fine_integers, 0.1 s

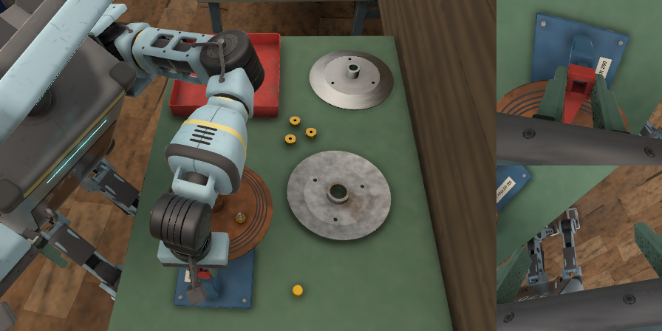R 355 -247 355, 0 0 -100, 0 -100 0, 110. L 483 -58 159, 1 0 -100, -90 -44 0, 25. Base. Camera 712 -210 882, -31 45 -84, 87 49 -6
35452,-24736,35514,-31415,4,-8,11000,48284,-5772,15946,-26632,16609,-72,2522,0,0,0

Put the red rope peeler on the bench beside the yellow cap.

35440,-24726,35517,-31416,3,-10,11000,51138,-3124,17946,-27529,15072,-69,49,0,2,0
